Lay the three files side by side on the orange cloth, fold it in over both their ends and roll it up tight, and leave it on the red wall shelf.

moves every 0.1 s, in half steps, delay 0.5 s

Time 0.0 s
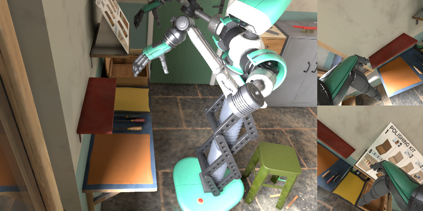C538 R493631587501600500401501488096t515488623i521606624m504606625r487607622l472604602e554624655 L501630475501600500599499512096t515512623i521394624m504394625r487393622l472396602e581627435

hold
B501503500
B503512498
B506524497
B509537495
B512547494
B514555493
B515560493
B515562492
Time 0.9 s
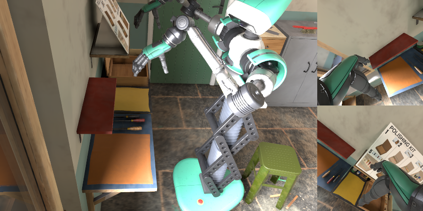C538 R493631587501600499401501489096t515488623i521606624m504606625r487607622l472604602e554624653 L500629474501600499599500512096t515512623i521394624m504394625r487393622l472396602e581627433

B515562492
B515559492
B514555493
B512547494
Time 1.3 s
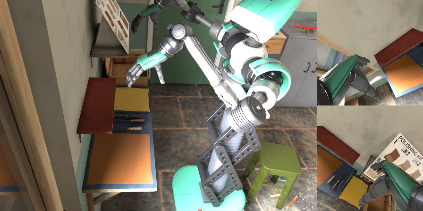C538 R491631566501600500400501490096t515488623i521606624m504606625r487607622l472604602e553624636 L496630454501600500599499510096t515512623i521394624m504394625r487393622l472396602e577627415

B510538495
B507527496
R503500514 B504515498
hold
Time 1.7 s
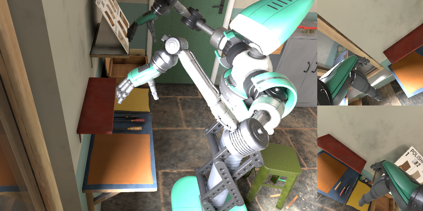C538 R488630542501600500400501493096t515488623i521606624m504606625r487607622l472604602e552624611 L490630430501600500600499508096t515512623i521394624m504394625r487393622l472396602e570627389

hold
hold
hold
hold
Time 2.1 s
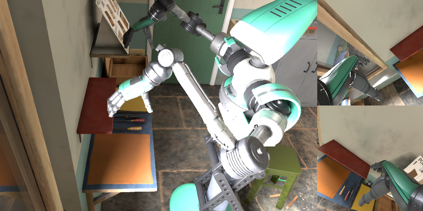C538 R485631528501600500400501494096t515488623i521606624m504606625r487607622l472604602e550624594 L486630415501600500600499507096t515512623i521394624m504394625r487393622l472396602e565627373

hold
hold
hold
hold
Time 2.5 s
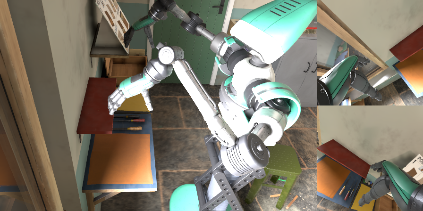C538 R486631531501600500400501494096t515488623i521606624m504606625r487607622l472604602e550624593 L487630418501600499600499506096t515512623i521394624m504394625r487393622l472396602e565627372

hold
R500500500 L500500500
R499510497e494518498 L499512497e487530505
R499528497e489542495 L499528497e473564512
